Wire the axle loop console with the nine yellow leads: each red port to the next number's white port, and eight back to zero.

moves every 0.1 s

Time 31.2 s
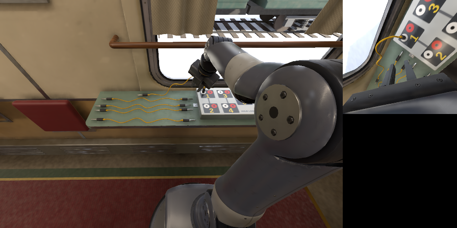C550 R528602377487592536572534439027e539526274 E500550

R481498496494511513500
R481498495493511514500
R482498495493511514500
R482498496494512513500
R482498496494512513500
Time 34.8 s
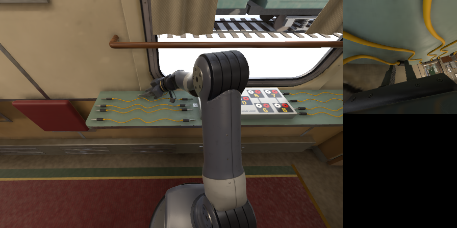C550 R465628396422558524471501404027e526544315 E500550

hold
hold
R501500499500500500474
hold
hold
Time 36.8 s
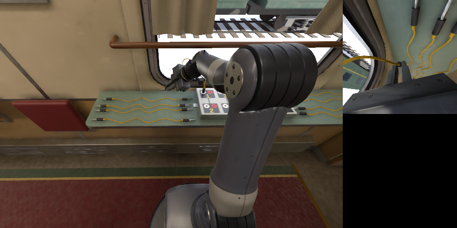C550 R499612390443577530519548414013e537532295 E500550

R539488490511491487500
R539488489511491486500
R539489489510491486500
R540488489510491486500
R540488489510491486500
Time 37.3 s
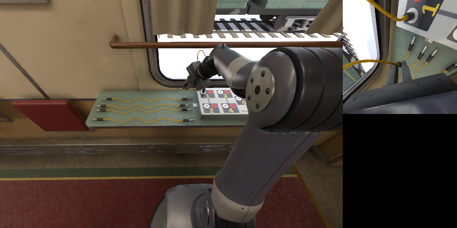C550 R520606384458582538546556431013e540528283 E500550

R540490489509491485500
R541492490508490485500
R542495492508490485500
R543498494508491485500
R543499494508491485500
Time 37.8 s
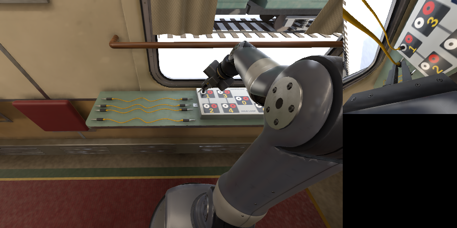C550 R542602379473585545571549450013e542526274 E500550

R543500494507490485500
R544499494506489484500
R544500494506489484500
R544500494506489485500
R544501494505489485500
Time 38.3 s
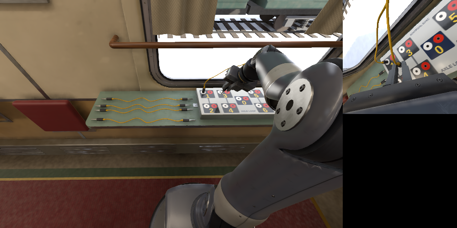C550 R566602376487585552591531472013e543526271 E500550

R544502495504489485500
R544502496504489485500
R543503500505488486500
R540504505504488486500
R530505509503491489500
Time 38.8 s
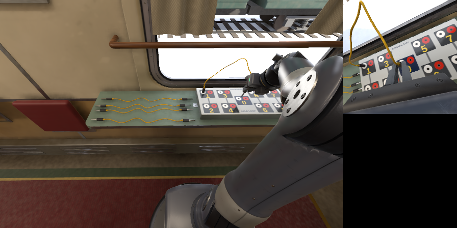C550 R589604376497582557600506495013e548527275 E500550

R519504509502494492500
R509502506501497496500
R503501502
hold
hold
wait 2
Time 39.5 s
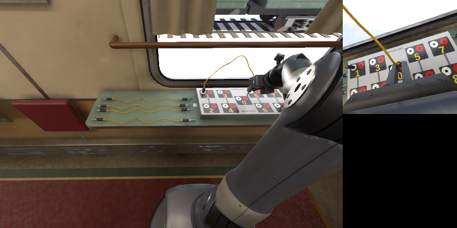C550 R594605378500581558600499501013e550528278 E500550

R500503499
R501507499
R501510499
R500511499
R500509500
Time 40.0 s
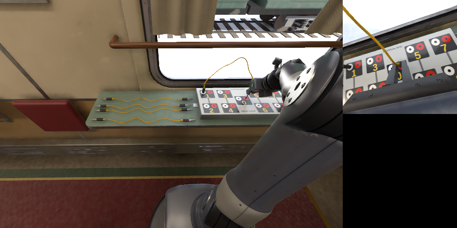C550 R594610378500581558600500501013e551528279 E500550

R500506500
R500503499
hold
hold
hold
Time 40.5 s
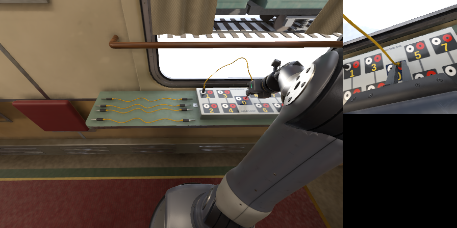C550 R595611378500581558600499501013e551528280 E500550

R500501500
R500505500
R500510499
R499516499
R499522499
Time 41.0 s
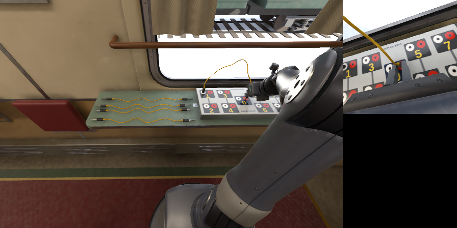C550 R595614378500581559600499501013e552529281 E500550

R500521500
R500521499
R500516499
R500514499
R499506499
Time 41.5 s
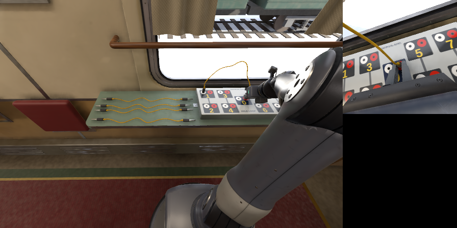C550 R595617379500580561600499501013e553529282 E500550

R499498499
R499496499
hold
R500496499
hold
R500496499500499500510
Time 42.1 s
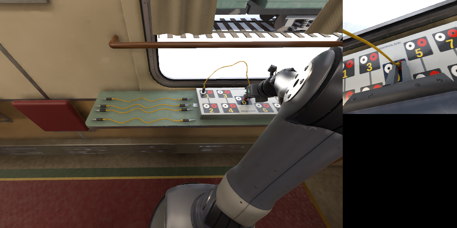C550 R594617378500582558600499501013e553529282 E500550

R500496499500500500508
R500497498500500500500
hold
R500500499
R500496496499499499500
R500491492498498498500
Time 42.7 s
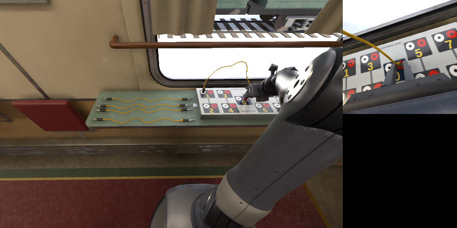C550 R595615377500582557600499502021e552529281 E500550

R500481485497496495500
R500474480495493493505
R500473475492490490500
R500476472491489489500
R499480466491489488500
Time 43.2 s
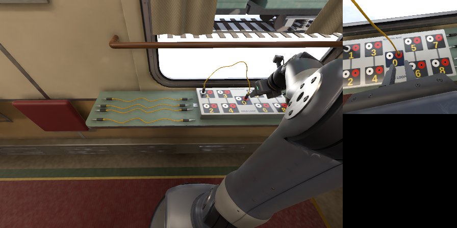C550 R595605368504587550598487515026e546526271 E500550

R498484460490488488500
R492490466490488488500
R484494478490489488500
R474498491490489488500
R469500500490488488500
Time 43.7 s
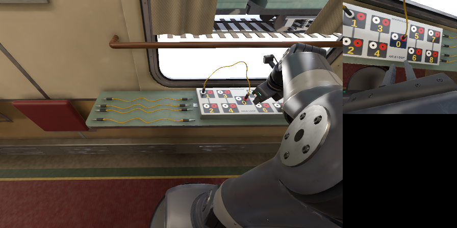C550 R590598352516592536587470539026e538525260 E500550

R467502504490488489500
R466502505490489489500
R465502505490488488500
R466502505491488488500
R466502505491488489500
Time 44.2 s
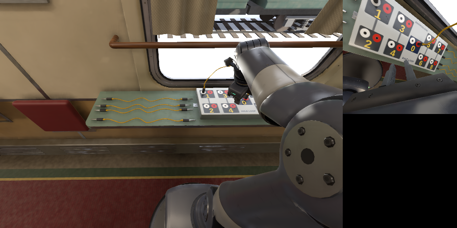C550 R571599354530592523568462562026e539525260 E500550

R466502505490489489500
R466502505490489489500
R466502505491488489500
R466502506491488488500
R466503508490488488500
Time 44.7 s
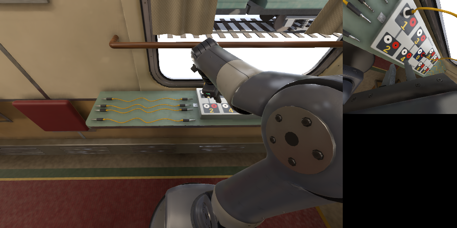C550 R551600358548586515541463583026e538526269 E500550

R465507513490489489500
R465511517491489489500
R464513520490488488500
R464513521490488488500
R463514523491488489500
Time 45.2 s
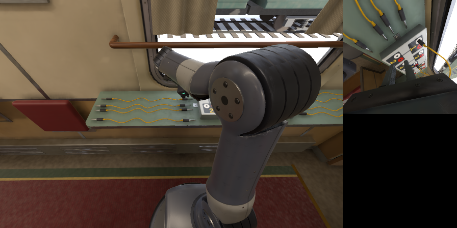C550 R531605367564576512514473595026e527530288 E500550

R464514522491488489500
R465513521491488488500
R465514521491488488500
R468516520491489489500
R473517517491489489500
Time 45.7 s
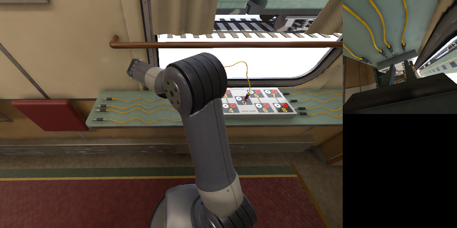C550 R512613379576563515489490599026e510542305 E500550

R480514512493491491500
R487509508495494494500
R495504504
hold
R501499499
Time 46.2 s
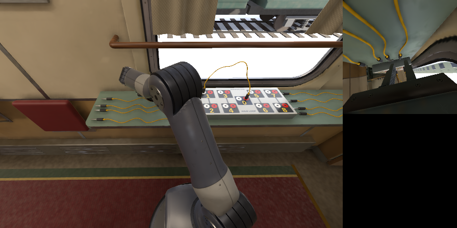C550 R505618383581557517479500598026e503549310 E500550

hold
hold
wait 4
R509502501500503500500
R518505504500507500500
R527510507500511500500
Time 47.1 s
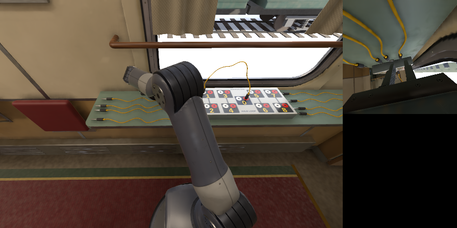C550 R510620384581557511486500599026e504550312 E500550

R530513507500513500500
R527516505500511500500
R519516503500506500500
R510512501
R504508499
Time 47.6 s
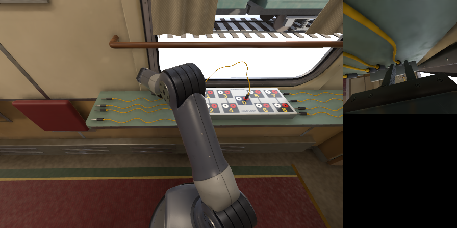C550 R520627386582557501499500600026e507555320 E500550

R501504499
hold
hold
R501500499500500501474
hold
hold
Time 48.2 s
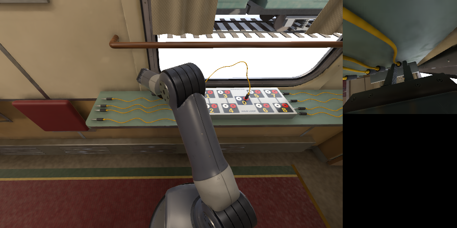C550 R520628386582557501499499600014e507555320 E500550

hold
hold
hold
R501497499501501500500
R501493500503502501500
R501487501508503503500
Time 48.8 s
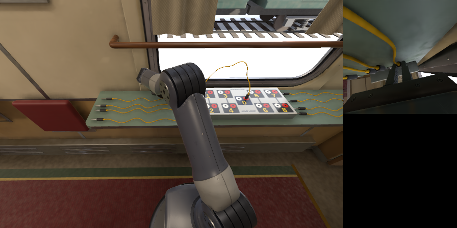C550 R520627386582557501501498600012e508554319 E500550

R502481501512506505500
R503479500514507507500
R504481499515507507500
R505483497516507507500
R505484496516508508500
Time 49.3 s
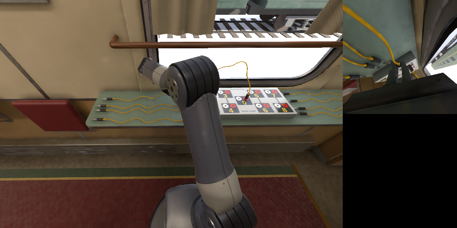C550 R521617386575565508514473595012e513546312 E500550

R506485496515507508500
R507485496515507508500
R509487495515507509500
R511490494515507509500
R514492493515507509500
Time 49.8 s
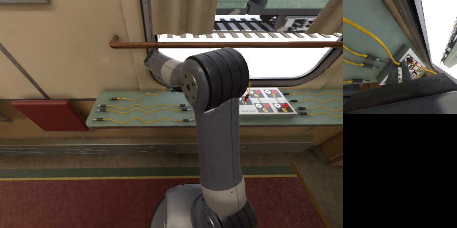C550 R525611385567573517530453583012e520537302 E500550

R515494493514506510500
R515495494514506510500
R516495495515507510500
R517495496514507510500
R519495497514507511500
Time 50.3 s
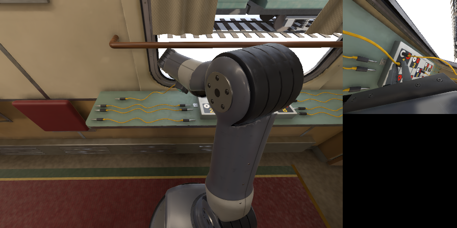C550 R533608382556577530550440562012e529531290 E500550

R519496498514507511500
R519496498513506511500
R520496498512506512500
R522496498512507513500
R523497499512507513500
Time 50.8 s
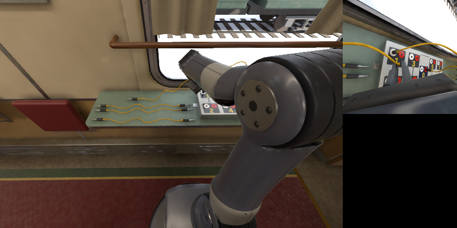C550 R544606381542579544571441538012e535527278 E500550

R523497499511507513500
R524497498510508513500
R524498498509509514500
R525498499508509514500
R526498499507509514500
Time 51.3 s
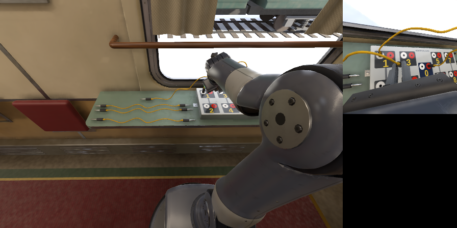C550 R557605380529579554589457516012e539526271 E500550

R527498500506510514500
R527498501505510515500
R524499504505511514500
R519500510504512513500
R515501516502512513500
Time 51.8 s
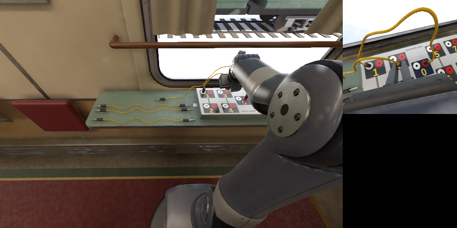C550 R570605382519580557598481494012e542526273 E500550

R513501519502513513500
R509501517502511511500
R506500514501508508500
R504500508500505505500
R502500503
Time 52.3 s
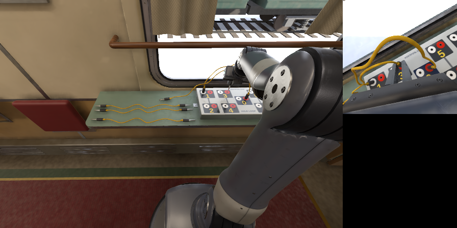C550 R575606390514582555597499476012e545528282 E500550

hold
hold
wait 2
R499500499
hold
hold
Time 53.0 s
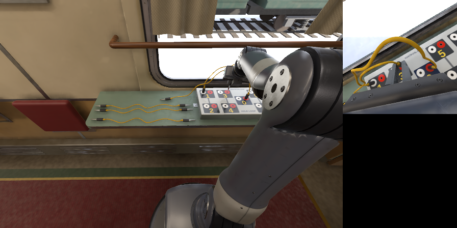C550 R574606391514582555597499476012e545528282 E500550

hold
R500503500
R500508499
R500511499499499500500
R500511499
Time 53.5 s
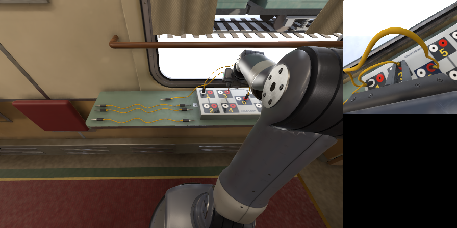C550 R574609390514583555597499477012e545528283 E500550

R500510499
R500507499
hold
hold
hold
R500503499
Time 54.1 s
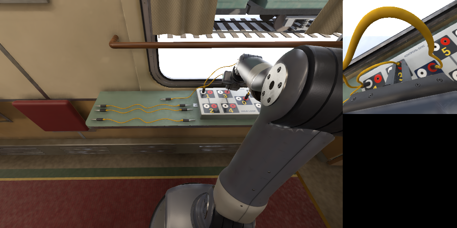C550 R574612390514583555597499477012e545529284 E500550

R500506499
R500510499
R499514499
R499517499
R500518499499500500500
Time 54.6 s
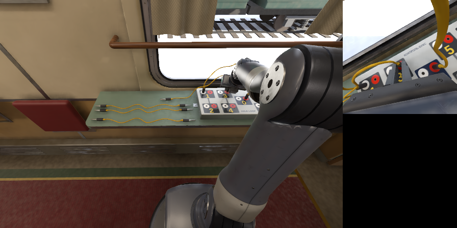C550 R574616391514582555597499477012e546529286 E500550

R500519499
R499515499
R499516499
R499514499
R499506499
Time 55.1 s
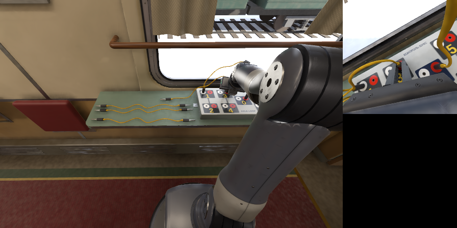C550 R574618391515581557597499477013e546529287 E500550

R499498499
R499496499
hold
hold
R499496499500499500510
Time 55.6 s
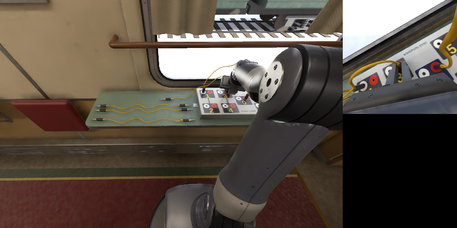C550 R574618390514583554597499477012e546529286 E500550

R499496499500499500508
hold
hold
R500500497
R499500492501501500500
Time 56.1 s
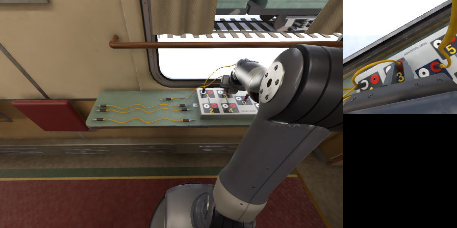C550 R574617390514583554597499477020e546529286 E500550

R494498486500502501500
R486495480498503503500
R476492479496505506506
R465492483493507509500
R461492488491509512500
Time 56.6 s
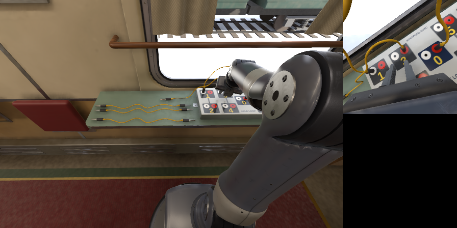C550 R566614382512585551596504471025e542527278 E500550

R464493491491511513500
R471495492490511514500
R479498493490510514500
R483499493491510514500
R485499493491511514500
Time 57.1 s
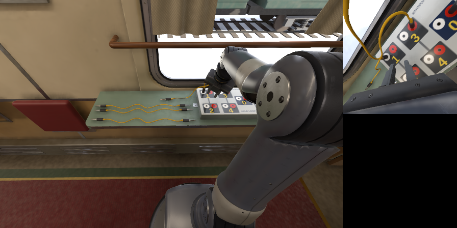C550 R549612377497595532584520449026e541527279 E500550

R485498494490510514500
R485499494490510513500
R485499494491511513500
R485498494491510513500
R485499493491510514500
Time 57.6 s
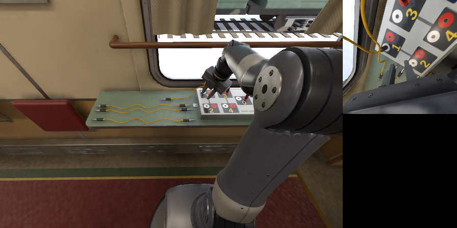C550 R541611374478596518565528430026e542528284 E500550

R485499493490511514500
R485498494490511514500
R485499495491510514500
R485500499491510513500
R485501504490510513500
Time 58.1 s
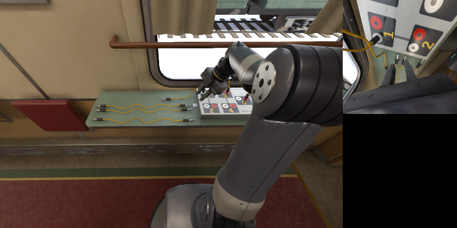C550 R532611371457590508542528414026e544530288 E500550

R485502509491510513500
R484502511491511514500
R484502511491511514500
R485502512491510513500
R485503512491510513500
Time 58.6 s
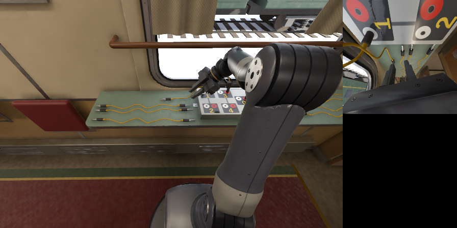C550 R524612377437577504518519403026e546534298 E500550

R484503512491511514500
R485504511491511514500
R486507510491510513500
R488509509492509511500
R491507506494507509500
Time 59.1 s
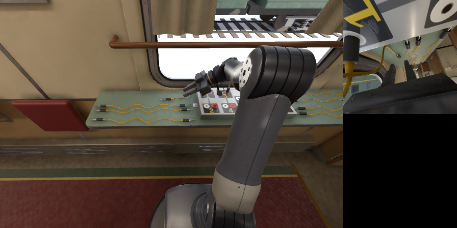C550 R516615383422562505498506400026e548539307 E500550

R495504503497504505500
R499501501499502502500
hold
hold
hold
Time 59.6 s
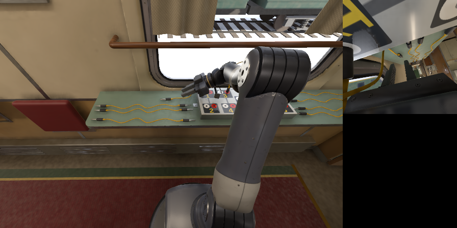C550 R515617384418557507492501400026e548540309 E500550

hold
R492503500500498500500
R482508501500496500500
R471512503500494500500
R466515503500493500500
